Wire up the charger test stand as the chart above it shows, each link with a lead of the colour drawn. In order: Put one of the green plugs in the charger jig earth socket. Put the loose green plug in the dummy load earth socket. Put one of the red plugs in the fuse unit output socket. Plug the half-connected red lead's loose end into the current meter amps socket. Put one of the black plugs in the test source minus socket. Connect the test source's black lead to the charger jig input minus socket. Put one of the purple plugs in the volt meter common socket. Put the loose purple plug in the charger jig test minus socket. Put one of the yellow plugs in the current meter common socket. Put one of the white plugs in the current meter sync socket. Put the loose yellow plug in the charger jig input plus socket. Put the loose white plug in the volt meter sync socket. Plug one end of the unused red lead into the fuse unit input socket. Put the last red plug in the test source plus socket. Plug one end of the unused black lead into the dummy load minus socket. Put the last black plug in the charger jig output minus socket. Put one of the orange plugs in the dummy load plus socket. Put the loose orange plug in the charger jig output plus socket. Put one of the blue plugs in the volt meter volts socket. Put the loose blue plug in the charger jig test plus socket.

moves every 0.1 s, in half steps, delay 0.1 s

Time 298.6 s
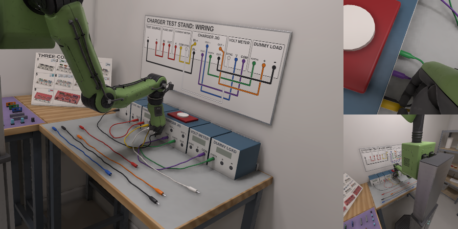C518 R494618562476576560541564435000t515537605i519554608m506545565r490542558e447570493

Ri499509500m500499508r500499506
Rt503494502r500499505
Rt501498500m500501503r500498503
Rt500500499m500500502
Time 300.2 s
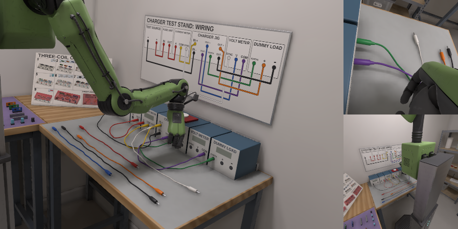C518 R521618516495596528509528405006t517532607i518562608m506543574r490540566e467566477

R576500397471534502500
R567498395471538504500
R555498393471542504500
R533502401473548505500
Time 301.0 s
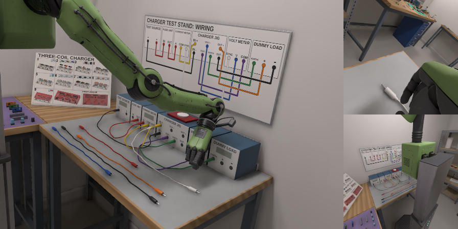C518 R534621478496599491449490415006t517532607i518562608m506543574r490540566e486551478

R455520470475538495500
R459518481478530496500
R466514487482522496500
R479508492490512498500
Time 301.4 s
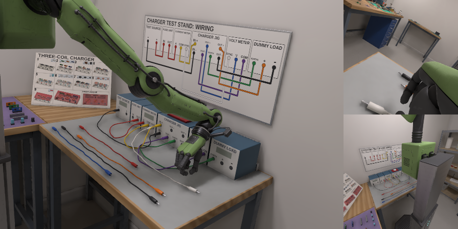C518 R526625473496597476431480431006t517532607i518562608m506543574r490540566e486550480

hold
hold
hold
R502504498501496496500
R505510495502494492500
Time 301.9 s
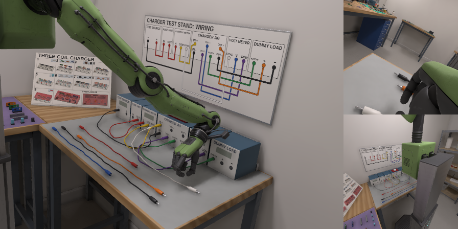C518 R525625472496597474430479432006t517532607i518562608m506543574r490540566e485551480

R508518491502490488500
R510520490505488485500
R508522491505486485500
R504522493505486485500
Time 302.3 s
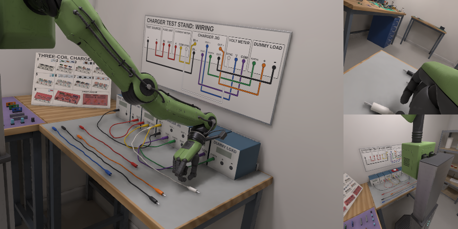C518 R527629471507597477434488426006t517532607i518562608m506543574r490540566e480556474

R501522496505488487500
R501524496506490489500
R502522498506494493500
R500520500
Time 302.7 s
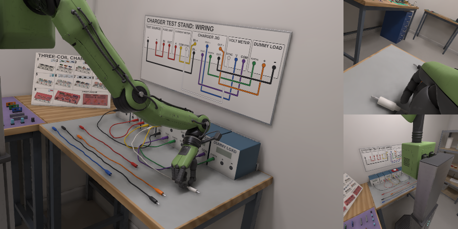C518 R528634470516597482439495421006t517532607i518562608m506543574r490540566e476560470

R500510502502500498500
hold
hold
Rt500502501i501496500
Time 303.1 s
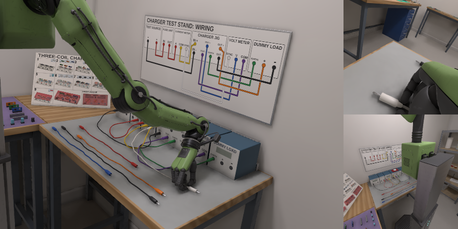C518 R528635470517597483439497421005t518533605i518562608m506543574r490540566e476560470

Rt500503501i501495500
Ri500495500
Rt499502501i500495500
Rt499502501i500495500
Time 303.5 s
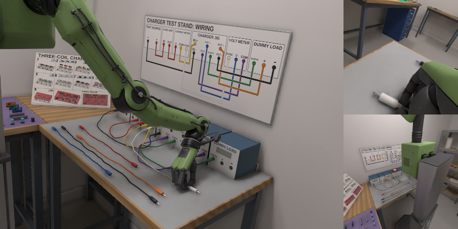C518 R528635470517597483439497421000t518536606i518557608m506543574r490540566e476560470

Ri500495500
Rt499499500i500499499
Rt500503498i501495497m500500498r500500498
Rt500507496i501492495m500500497r500500497
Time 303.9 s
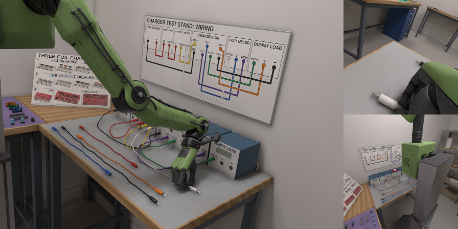C518 R528635470517597483439497421000t518536606i519554608m506543574r490540566e476560470

Ri502492496m500500497
R496500497m500500497r500500497
R498482498498500502500m500500497r500500497
R500464500495502503500t500506498i500494497m500500497
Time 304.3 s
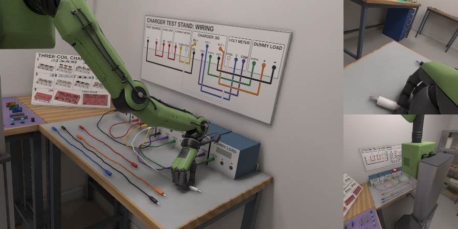C518 R528634470517597482439496421000t518537605i521552608m507543569r490540562e476561469

R506456501494508511500t500504499i499496498m500500497r500500497
R506460501492516517500t500503499i499497498m500500497
R506468501492518519500r500501498
R502476502494514517500i500496498m500501498
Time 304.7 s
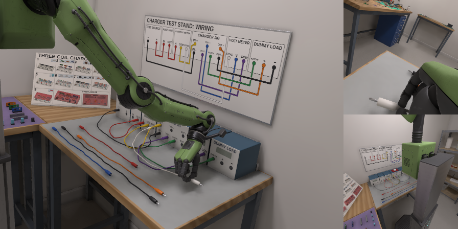C518 R529626470506597476433486427000t517537606i519553608m507543566r490540559e482555474

R500484502498508510500r500502499
R498492500
hold
hold
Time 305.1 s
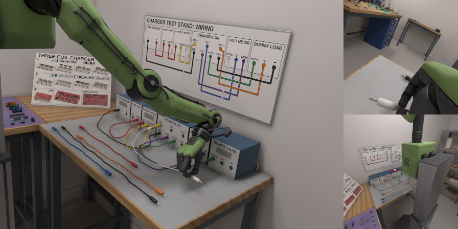C518 R528624470501597475431482430000t517537606i519553608m507544565r490542558e485552477

R520492502507488495500
R542484507514476493500
R550476514520462492500
R546476526522452492500
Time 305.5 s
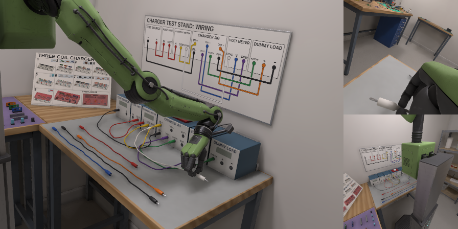C518 R535622472507598484442491419000t517537606i519553608m507544565r490542558e484554472

R531480539524446495500
R518484549521444496500
R505490556520442500500
R493496562520442502500
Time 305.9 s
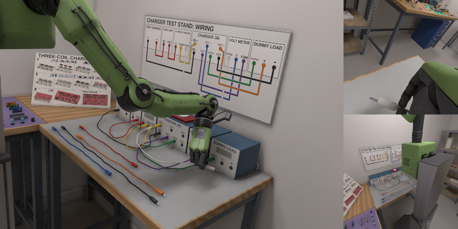C518 R540618482512599504478506403000t517537606i519553608m507544565r490542558e479559466

R480500565518442502500
R471502570518442502500
R460504573518442502500
R451506578520442500500
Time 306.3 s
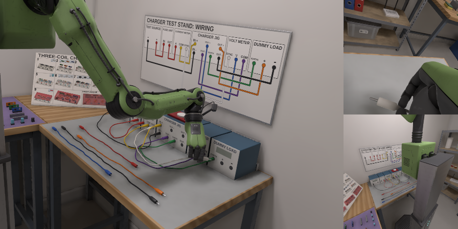C518 R534618496505598521518519404000t517537606i519553608m507544565r490542558e471564463

R440508582524446495500
R435512585528452494500
R446522581528464494500t501504498
R468532573524476495500
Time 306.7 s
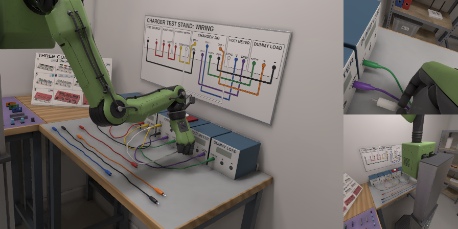C518 R523620513499592538550533420000t517537606i519553608m507544565r490542558e459571461

R494534558517488497500
R512528541508496500500t501505498i501495497
R512516521t501506498i501494497m500500499r500501499
R505506507502500500500t501504499i501496498
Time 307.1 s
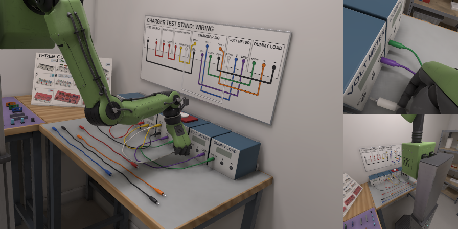C518 R523626522497589545554539426000t517537606i519552608m507544565r490543557e458571466

hold
Rm500500501r500499501
hold
hold
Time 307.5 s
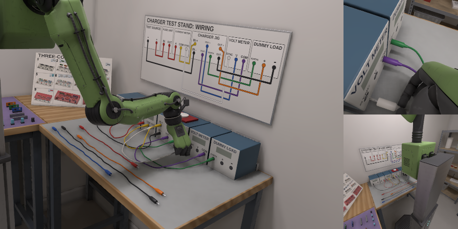C518 R523626522498589546555539426000t517537606i519553609m507544565r490542558e458571466

R502498498
R504498499
R505498503
R505500505
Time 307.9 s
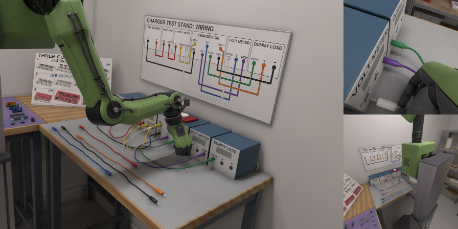C518 R524626522498589546555539426000t517537606i519553609m507544565r490542558e459571466

R505500507
R505500505
hold
hold
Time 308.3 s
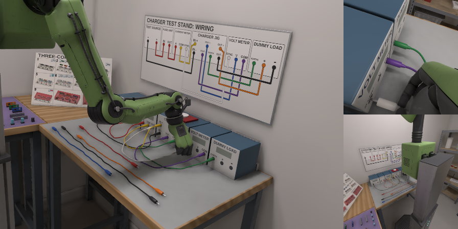C518 R524626523498589546554539426000t517537606i519553609m507544565r490542558e459571467

hold
hold
R509498508
R515498515500502502500
R517498518i501495497
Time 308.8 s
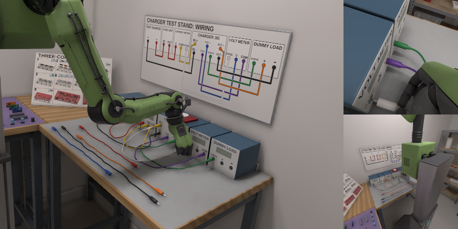C518 R525626524497589546554540426000t517537606i519553609m507544565r490542558e460570469

R517498518500500502500t501505498m500500499r500500499
R519496518t502506497i501493496r500501499
R519494518t503507497i501492495m500501498
R518494520t504507497r500501499
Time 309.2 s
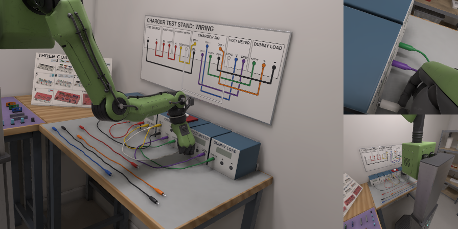C518 R527626525496589545553540425000t514537606i519553609m507544564r490543557e462569472

R517494518t504508496i502491494
R515494515
R514494513502500498500
R507496508
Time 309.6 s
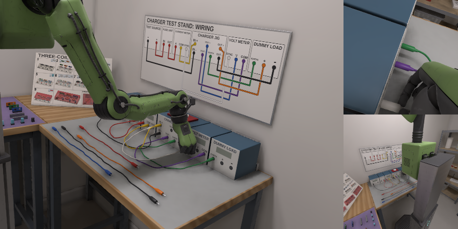C518 R528626526496589545553540425000t513537606i521554609m507545563r490543556e463569472

R500498502
R498498502
R500498502500498500500
hold
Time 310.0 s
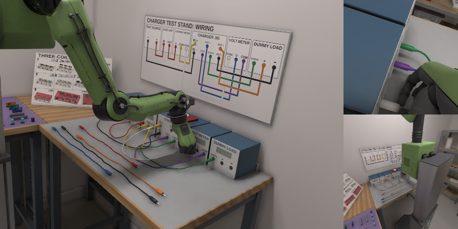C518 R527626526497589545553540425000t515537606i521554609m507545563r490543556e462569471

hold
hold
Rt503505498i499494495m500499502r500499502
Rt502499499i498501497m500498507r500499505
Rt502495501i498507499m500500508r500496507
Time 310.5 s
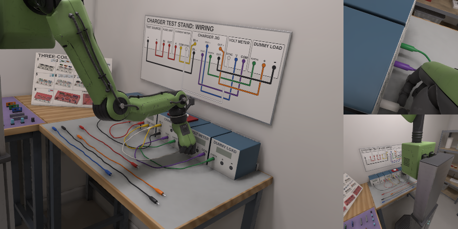C518 R527626526496589545553540425000t515537606i520554609m507545564r490543557e462569471

Rt503494501i499509499m500500506r500498507
Rt503494502r500499505
Rt501497500i499503500m500499504
Rt500499500
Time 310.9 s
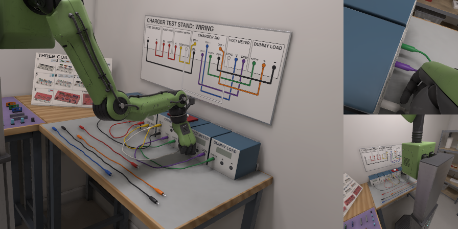C518 R528625526497589545554540426007t518531607i518563607m507544571r490540565e462569471

R497496495t500501499
R494470480496500497500t500501500
R492444460493498494500
R490432429486488487500i500499500
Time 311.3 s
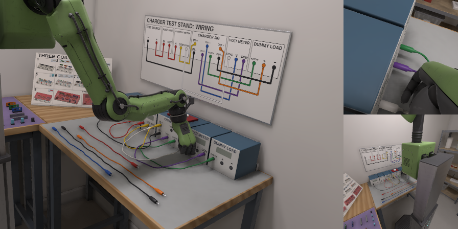C518 R527621524498590544554538425007t518532606i518563608m507543574r490540566e462570467

R487436405481474484500
R487446395475462481500
R490454402473454480500
R489462416471450482500
